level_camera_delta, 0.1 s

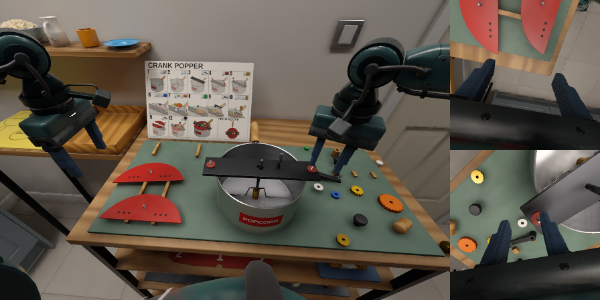R 224 291 295, -1 100 0, -89 0 46, 39. L -302 280 303, 1 100 0, -8 0 -100, 78. Base. Head 9 41. Camera 1312, 0 65 76, 100 0 0

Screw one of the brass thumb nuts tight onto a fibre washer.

R525503459500495500500 L501500500500500500500 B500500500
